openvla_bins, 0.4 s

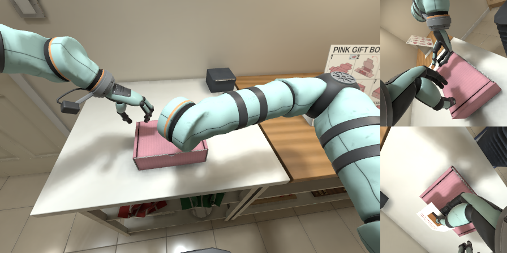R -25 -30 455, -17 -59 79, 0 80 59, 0, tips 12 35 105, 17 44 106, 3 43 105. L -149 -21 440, -4 62 78, -98 14 -16, 33, tips 13 -17 104, 18 -62 105, 4 -62 105. Base. Head -8 38. Camera 1321, 3 -67 -74

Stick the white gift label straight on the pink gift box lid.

105 152 111 128 128 128 0 128 128 128 128 128 128 128 128 128 127 128 128 128 128 128 104 128 128 128 128 128 128 128 128 128 128 128 128 128 128
